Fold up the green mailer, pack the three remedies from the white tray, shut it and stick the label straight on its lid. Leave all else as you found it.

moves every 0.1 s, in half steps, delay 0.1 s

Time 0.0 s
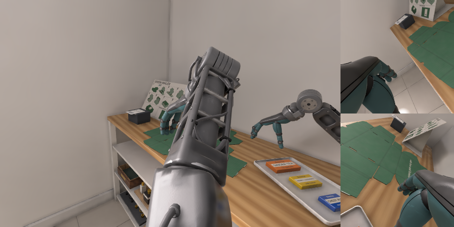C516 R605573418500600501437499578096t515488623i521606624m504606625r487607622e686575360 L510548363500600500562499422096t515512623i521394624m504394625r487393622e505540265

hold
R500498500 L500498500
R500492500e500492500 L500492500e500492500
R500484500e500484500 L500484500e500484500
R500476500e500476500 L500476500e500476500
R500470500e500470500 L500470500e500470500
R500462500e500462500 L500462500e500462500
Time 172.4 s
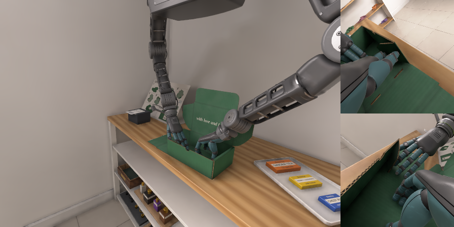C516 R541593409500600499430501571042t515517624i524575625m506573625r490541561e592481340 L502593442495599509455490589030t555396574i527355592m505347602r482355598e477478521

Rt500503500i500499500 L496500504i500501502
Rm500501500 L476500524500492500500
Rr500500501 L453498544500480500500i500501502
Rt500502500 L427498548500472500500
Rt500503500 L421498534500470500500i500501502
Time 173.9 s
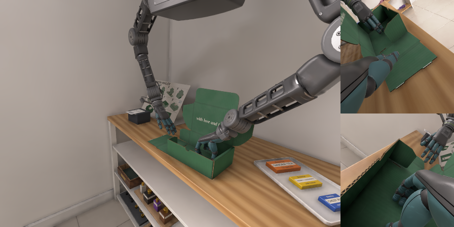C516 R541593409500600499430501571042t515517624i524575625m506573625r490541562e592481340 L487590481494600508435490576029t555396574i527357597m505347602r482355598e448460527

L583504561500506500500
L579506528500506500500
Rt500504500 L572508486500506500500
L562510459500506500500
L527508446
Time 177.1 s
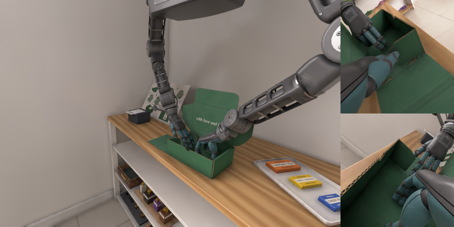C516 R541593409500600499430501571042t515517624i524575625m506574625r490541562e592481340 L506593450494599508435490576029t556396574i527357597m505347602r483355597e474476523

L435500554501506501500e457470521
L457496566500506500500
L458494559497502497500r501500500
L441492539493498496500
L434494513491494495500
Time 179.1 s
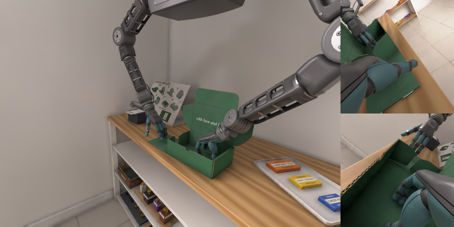C516 R541593409500600499430501571042t515517624i524575625m506574625r490541562e592481340 L477591461500600500433500574026t576440603i518378616m501420622r485409620e432463508

Lt458536505m502508480r502514468
Lt482518497m500501492
Lt490508497r500500494
Lt494505498m500500497
hold
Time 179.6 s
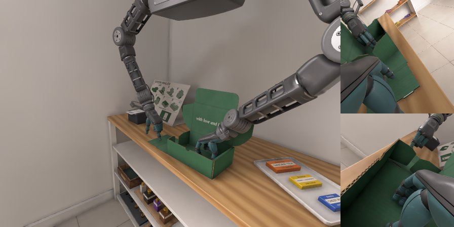C516 R541593409500600499430501571042t515517624i524575625m506574625r490541562e592481340 L477591461500600500433500574070t519510624i516394624m506456575r490460569e432463508

Lt499499501i500503501
L499500499t499485501i499517500
L500500497499498499500t500484500i500517499
L500500494497498497500t500488501i500513494
L500500494497498494500i501513483
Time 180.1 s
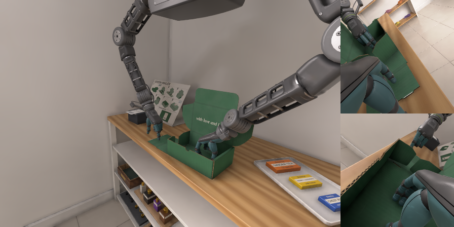C516 R541593409500600499430501571042t515517624i524575625m506574625r490541562e592481340 L477591461500600499432501574054t515502624i515410624m506456575r490460566e431463507

L501500496497500494500i501511486
L501498496496498496500t500501497i501509490
L503498497t500496493i500502497
L500500494497498497500t500491486i500503499
L503500494496500496500t500489483
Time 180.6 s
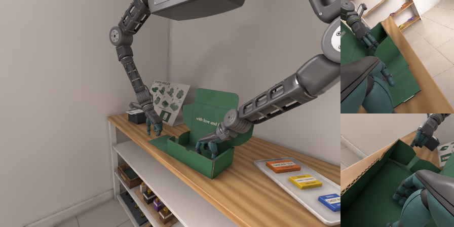C516 R541593409500600499430501571042t515517624i524575625m506574625r490541562e592481340 L478591459503600496431505572039t515495623i516426607m506456575r490460566e429464503

L500500494496498496500t501490488
L501500496497498497500t500499501i500502500
L501500493497498497500t500495501i501507498m500500498r500500498
L503498494496500496500t500497498i500501500m500500499r500501500
L500498494496500496500t501491494i501504499m500500498r500500498
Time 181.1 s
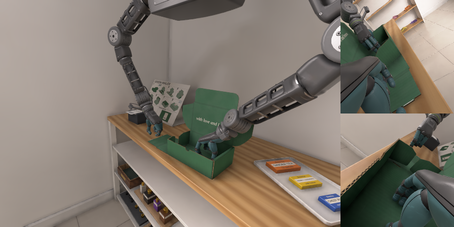C516 R541593409500600499430501571042t515517624i524575625m506574625r490541562e592481340 L479591457506600493431509571025t516483611i517430607m506456574r490460566e428464500

Lt501489495i501507498m500500497r500500497
Lt500501499i499497501m500500501r500500501
Lt500505501
Li499493502
hold
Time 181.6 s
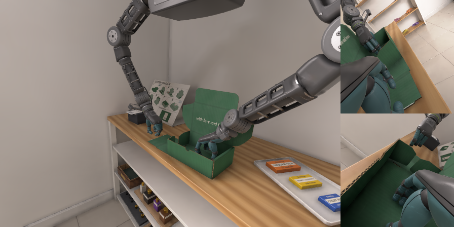C516 R541593409500600499430501571042t515517624i524575625m506574625r490541562e592481340 L479590457508599491431512571019t516477606i517430607m506456573r490460565e427465498

L500504500
L503514497
L504524496
L503526497
L500524500
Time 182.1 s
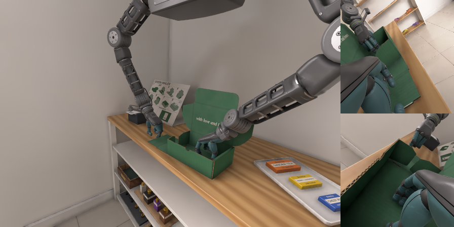C516 R541593409500600499430501571042t515517624i524575625m506574625r490541562e592481340 L479593456508599491431512571022t516479606i517428608m506456574r490460566e428467497

L499518501
L500514503
hold
L499502501500498500500
hold
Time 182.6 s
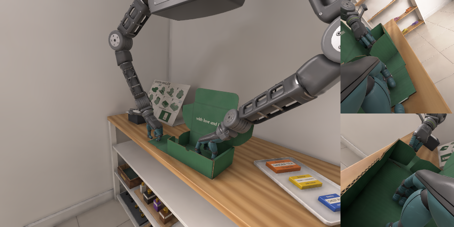C516 R541593409500600499430501571042t515517624i524575625m506574625r490541562e592481340 L479597456508599491431512571022t516479606i517428608m506456574r490460566e430470494

hold
hold
L500502500
L500504500
L500504500
hold
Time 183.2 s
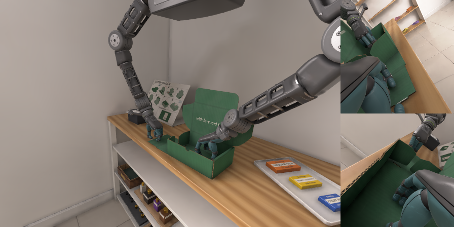C516 R541593409500600499430501571042t515517624i524575625m506574625r490541562e592481340 L479597456508599491430512570022t516479606i517428608m506456574r490460566e430470494

hold
R501516496 L507504493
R501518496 L513504485
L517504481t501500501
Rt500505499i500499500 L516504485
Rt500507499i500499500m500499500 Lt501499501
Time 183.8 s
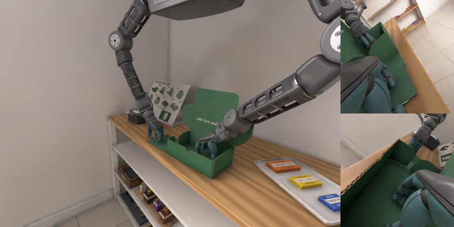C516 R540593409500600499430501571043t515516624i524574625m506574624r490541562e592481340 L480598455507599492430511571023t516480606i517428608m506456574r490460566e431471494

Rr500501499
Rt500510499i500499500m500499500r500501498 L512506487t500497501
Rt500511499r500501497 L512506487
Lt501496500
Rr500501498 L511504488t501495500
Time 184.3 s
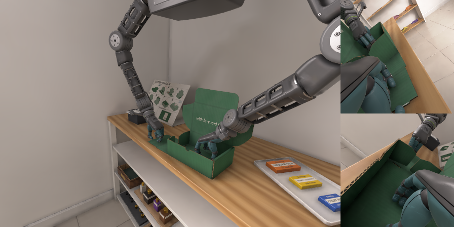C516 R540593409500600499430501571043t515515624i524573625m506573624r490542560e592481340 L481597454507599493430510571025t516482607i517428608m506456574r490460566e431471494

L509502490t501494500
Rr500500499 L509496490496502496500
L511486488494502495500t501493500
L512474487494500495500t501492499
L513460485493500493500t501491497
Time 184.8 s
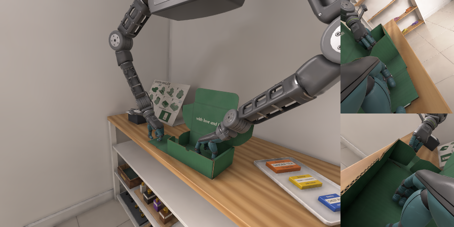C516 R540593409500600499430501571043t515516624i524574625m506573624r490542558e592481340 L481596454509599491431512571026t517483609i517428608m506456574r490460566e431470494

L520452478493500493500t501489496
L529444467
L540444455t500488496
L550450448
Rt500510500 L558464442
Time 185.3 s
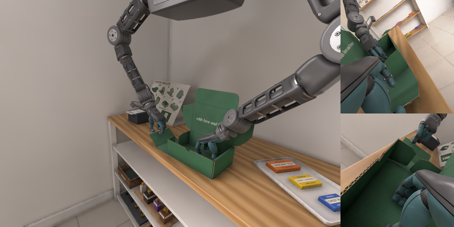C516 R540593409500600499430501571043t515515624i524573624m506571624r490542558e592481340 L484583450510599489431515571025t517482606i517428608m506456574r490460566e427464500

L562480437
L561498444t502494500
Rr500500501 L556508456t502500502
Rt500507499m500501500 L554516470t501503503
Rt500506500i499498501 L551520482t500505503
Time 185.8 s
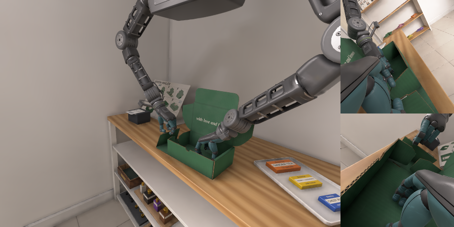C516 R541593409501600499430501571042t515517624i524574625m506572624r490542558e592481340 L498580437512599488431517571014t518471604i517428608m506456574r490460566e435468506

Rm500501501r500499501 L545528486t499506503
Rr500499502 L533538481t499505502
Rt500506500 L523546480t499504502
Rt500505500i500501500m500501500r500500502 L513548482t499503501i500499502
Rr500500502 L507534490t499503500
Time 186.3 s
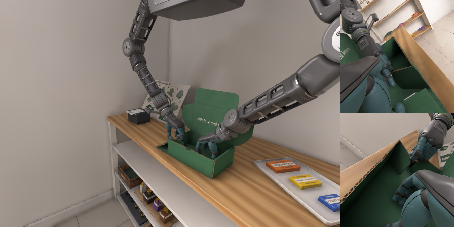C516 R541593409500600499430500571042t515516624i524573625m506573625r490541560e592481340 L508588433512598487431517570021t517478608i517427607m506456574r490460566e445477503

Rt500504500 L504520498
Rm500501500r500499502
hold
Lt500499500i500501500r500500504
Rt500505499 L499508510t500494499i500506499r500500505
L494492516t501494499r500500504
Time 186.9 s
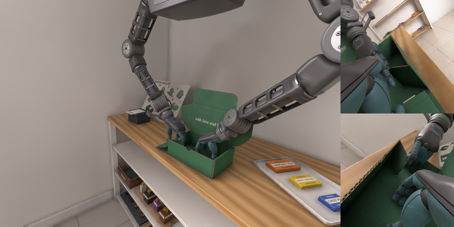C516 R541593409500600499430501571043t515516624i524574625m506574625r490540563e592481340 L508590431513598488431518571024t516481607i517427608m506456574r490460562e446480499

Rt500506499i500499500r500501499 L486474522i501505500
Rt501508500m500499500r500501498 L482464526i501505500
Rt501509500i500498500m500498500r500501498 L474462525t500499500i501505500
Rt501510500r500500497 L471476533501500501500t500498500i500505500
Rr500500497 L467490537504500504500t499502500i500505500
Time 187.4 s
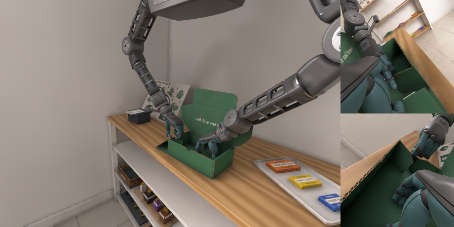C516 R541593409500600499430501571042t515516624i524574625m506573624r490541562e592481340 L505584435512599488431517570013t517474606i518436608m506456574r490460566e444475506

Rt500508499r500501498 L467506540506500505500i501505500
Rt500506499i499498500m500501500 L471512538507500507500t500503500i501505500
Ri499499500m500502500r500500501 L472518537509500508500i500505500
Rt500505500r500499502 L479516532510500509500i500505500
Rr500499502 L491514516509498511500i501505500e544504537
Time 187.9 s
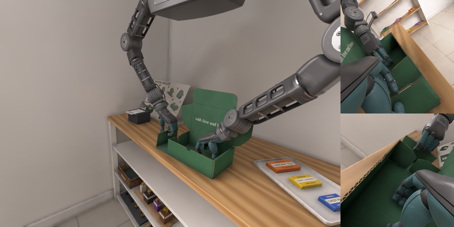C516 R541593409500600499430501571042t515516624i524574625m506572624r490542559e592481340 L497584445507599493430510571012t517477606i519443608m506456574r490460566e441470511

Rt501507500i500498500m500500501 L500510503512498514500t500498500i500501499
Rt501509499m500499500 L510508492513500512500t500494499i501504497m500500498r500500498
Rr500501499 L509506490516500515500t500490498i501506496m500500497r500500497
Rr500501498 L516502482518500519500t501491497i502507496m500500497r500500497
Rt501509500 L521494476524500524500t501491497i501507497m500500497r500500497e600528515
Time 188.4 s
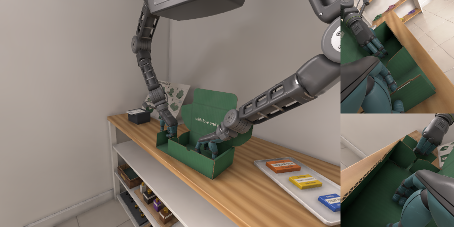C516 R541593409500600499430501571043t515516624i524574625m506573624r490541561e592481340 L497587446497600504430495571004t517472606i520450605m507456572r490460565e455472519

L530486470525500526500i500504499m500500497r500500497
L528480469527500527500t500493495m500500497r500500497
L529470464524500527500m500500497r500500497
Rt500508499 L533460460521500524500r500500497
L536452457515500516500m500500497r500499497
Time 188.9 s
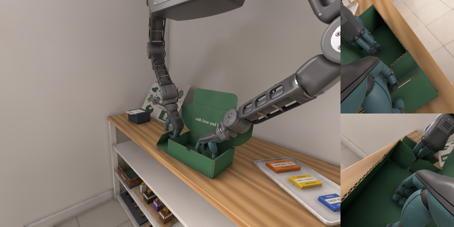C516 R541593409500600499430501571042t515516624i524574625m506572624r490542559e592481340 L501584442475593526435464567000t518469609i521454605m506454570r490459560e476479519

Rt500507500m500501501r500500501 L537450456m500500497r500499497
Ri499499501r500499501 L539454454499498499500i500503497m500500497e528510484
L539460454494498495500m500500498r500499498e523508489
L541468454491498492500t500496495i501506495m500500498e521508486
Rt500506500i499500500r500500501 L539478457490500491500i502508494m500501498
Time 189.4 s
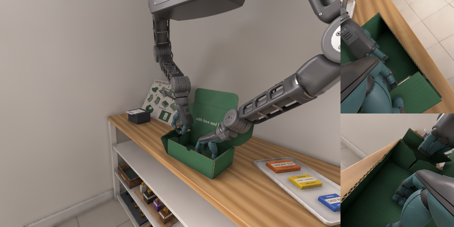C516 R541593409500600499430501571042t515516624i524573625m506572625r490541560e592481340 L509573434469589532437455564000t518467607i520450607m506453567r490458556e486482515

Rt500505500m500502500r500500502 L528486469t500499498i502509492
Ri500501500 L512494484m500501498
Rt500504500r500500502
Rt500503500 Lt499499500i502509492m500501498
Rr500499502
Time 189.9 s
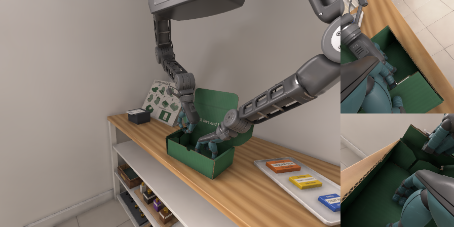C516 R541593409500600499430501571042t515516624i524574625m506573625r490541563e592481340 L515570428473592529436460566000t518467605i520450607m506454564r490457556e488484513

Rt500504499 Lt500495499i503513489e484502497
Lt500493498i504515487e458508489
Rt500506500i500499500r500500499 Lt500493497i504515486e439510481
Rt501508500m500499500r500501498 Li504516485e431510475
Rt501509500i500498500r500500497 Lt500494497e432508471
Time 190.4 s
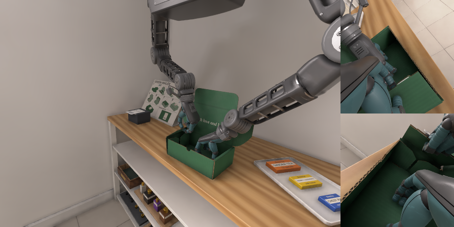C516 R541593409500600499430500571043t515516624i524574625m506573624r490540563e592481340 L515569428473592529436460566000t518465605i519450608m506455563r490457556e482485511

Rr500500497 Le433508470
Rr500501497 Le436506467
Rt500508499 Le439504464
Rt500507499i499499500m500501500r500501500 L499488499493500493500t500497499i502509493e442494480
Rt500506499r500500501 L503464497482500484500t501500500i500501500e447480511
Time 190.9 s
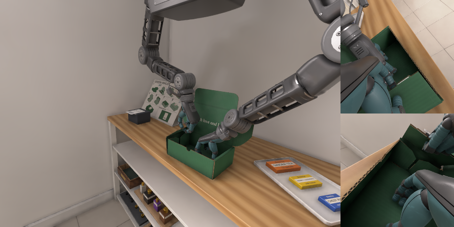C516 R541593409500600499430501571042t515516624i524574625m506572624r490542559e592481340 L515569428473592528436460566000t518465605i519450608m506455563r490457556e467487503

Rt500506500 L493450507476500476500t500502500i500498501e444460544
L477452528472500472500t500505499i500495500
Rt501508500i500498500m500499500 L460464547472500472500t498511500i498484500m500500502r500501503
L452474559472500472500t499511501i498482499m500501506r500502506
Rr500500499 L451486561472500472500t499505501i498487500r500503507
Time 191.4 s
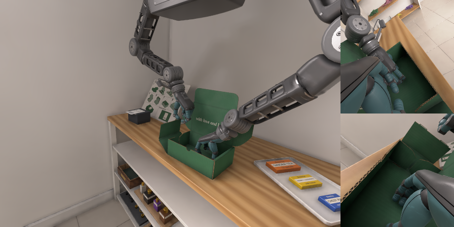C516 R541593409500600499430501571042t515516624i524574625m506573624r490542560e592481340 L511559432492599508430489571012t517474606i518439608m506455564r490458557e452476513

L447500565472500472500m500500506r500501506
Rm500501500 L444512565472500472500m500500505r500500504
Rt500507500 L441518565472502472500m500501505r500500503
Rt500506500r500500501 L440522567470502473500
L438522568470502473500
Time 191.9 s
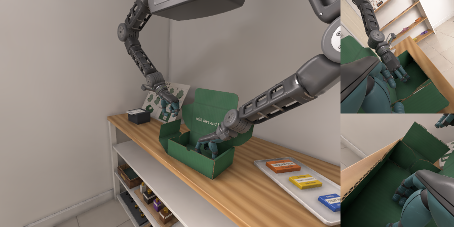C516 R541593409500600499430501571042t515517624i524574625m506573624r490542559e592481340 L499560447516597484432523569018t517476606i517430608m506456573r490460565e435456519

L453516555476500476500
L477508528
L497502506
hold
hold
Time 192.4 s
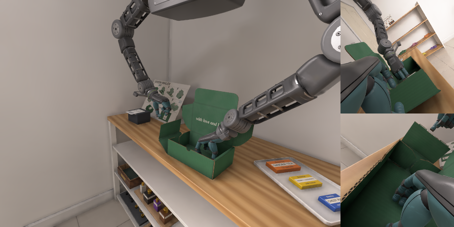C516 R541593409500600499430501571042t515516624i524574625m506573624r490542560e592481340 L492563455529591471436541565018t517476606i517430608m506457574r490460566e428453515

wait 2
L499500501t500500501i500499502m500500501
Lt501505509i500492511m499499512
Lt502518517i501478517m499491532
Lt499526515i503470512m499462546
Lt500528507i506476504m501441536
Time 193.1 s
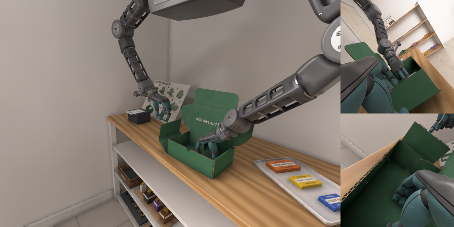C516 R541593409500600499430501571042t515516624i524574625m506573624r490542560e592481340 L492563455528591471436540565041t518488621i517412624m505453599r490460566e428453515

Lt498517500i503491500m501449516
Lt498508499i504496499
Lt498504499m500491499
Lm500497500
hold
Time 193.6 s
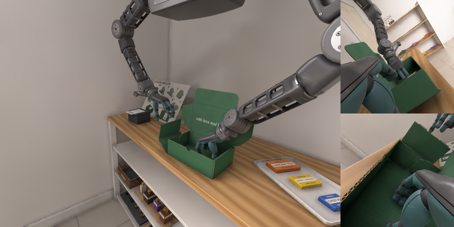C516 R541593409500600499430501571042t515516624i524574625m506573624r490542560e592481340 L492563455528591471436540565096t515512623i524394624m506394625r490460566e428453515

hold
L493506505496500496500t500488501i500516501m500512500
L489514509490500491500
L486520512487500488500t500486501i500514501m500512500
L486522512488498486500t500488500i500513500m500512500
L488526511489498488500t500487500i500513500m500512500
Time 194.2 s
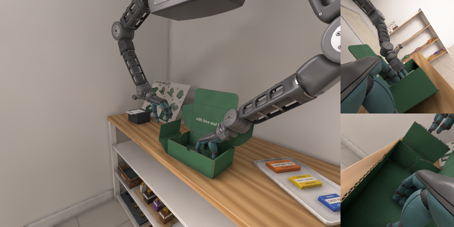C516 R541593409500600499430501571042t515516624i524574625m506573624r490542560e592481340 L490566457535587464439550562069t515496625i524414626m506409625r490460566e429457512

L489530506488500489500t500488500i500511500m500512500
L497532503488500489500t500490500i500505500m500511500
L501534499490500491500t500497500m500502500
L506534497492500490500t501488499i499508499m500505499r500500498
L506534497491500492500t500499500i500502500m500502500r499500500
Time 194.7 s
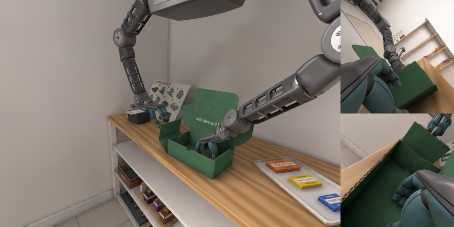C516 R541593409500600499430501571042t515516624i524574625m506573624r490542560e592481340 L489573457542580457444560557045t515483624i524425625m506422625r490460566e432464508

L505532494491500492500t500490498i500505499m500508498r500500499
L505532494491500492500t499503500i500496500m500501500r500500501
L509530490492500490500
L514530488491500492500
L520526481491500492500
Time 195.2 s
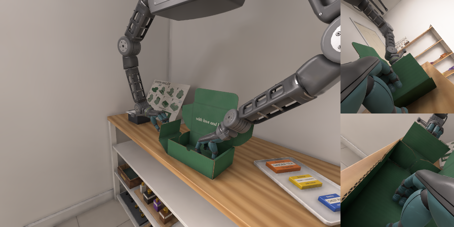C516 R541593409500600499430501571042t515516624i524574625m506573624r490542560e592481340 L491581455549573452449569551039t515480624i523425625m506426625r490460566e440475500

L523522478491500492500
L530510470491500489500
L534500466491502489500
L539494463491500489500
L542492460491500492500i501501501m500499501
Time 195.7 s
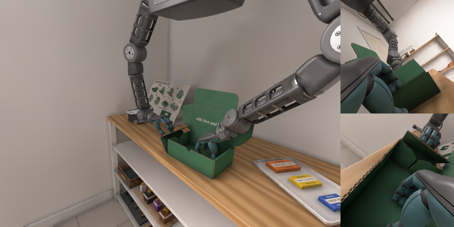C516 R541593409501600499430501571043t515516624i524573625m506573624r490542560e592481340 L498582448555563445456577545042t514481624i523423625m506425624r490460566e450484493

L539492460494500495500
L536490463496500496500i500505500
L531486469m500504501
L528480472m501504500
L526478475503500503500m501502500
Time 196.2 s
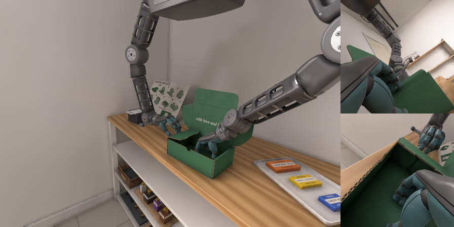C516 R541593409500600499430501571042t515516624i524574625m506573624r490542560e592481340 L506579440558557442460582541040t514481624i524426625m506427625r490460566e453486490

L528482472503500503500i500499500
L531490469506500505500m500491503
L534496466509500508500m501484505
Rt500509499 L530502470517500518500m501478508
L528506472522502523500m501472511
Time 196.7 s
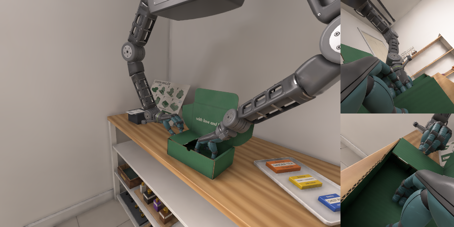C516 R540593409501600499430502571043t515514624i524571624m506573624r490542560e592481340 L511576435555564446455577545032t514481624i524425625m506443616r490460566e448484491

Rm500500501 L521508476528502528500m501470511
Rr500500499 L520508478528500528500m501469511
Rt500506500m500501501 L513506485530500530500t501500500m500496501
Rt500502501i500503501m500502501r500500501 L505506494530500530500t501498500m500504498
L508506494528500528500t501493500i500503500m500509497r500500499
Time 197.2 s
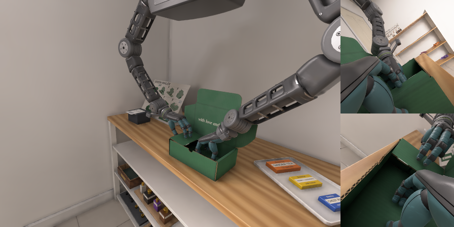C516 R541593409501600499430501571035t516521623i524570624m506571624r490542560e592481340 L515578431537586463440552561047t515482624i524425625m506414628r490460566e442479496

Rt499500501i500504501r500499502 L510508492528500528500t501491499i500504499r500500498
Rm500502501r500499502 L510508492528500528500t500493499m500504499r500500497
Rt499499501r500499502 L510510492528500528500t500494499i499504499m500503499r500500497
Rr500500502 L508512494528498528500r500500497
L508512494527498527500i500501500r500500497
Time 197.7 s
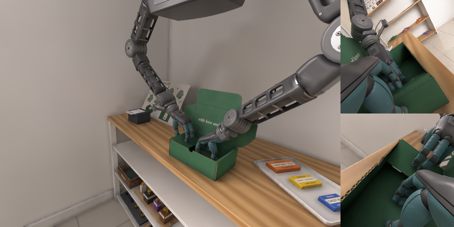C516 R541593409501600499430501571036t516521624i523571625m506572624r490540563e592481340 L516581430514598486431520570037t515477624i523429624m506422625r490460562e448478505

Rr500500501 L504508496518500519500t500497500i500499501m500499501r500499498
Rr500500501 Lt500498500
Rm500502501 Lt500499500m500498501r500499500
Rr500500501 Li501499500m500499500r500500502
Lt499500500m500499500
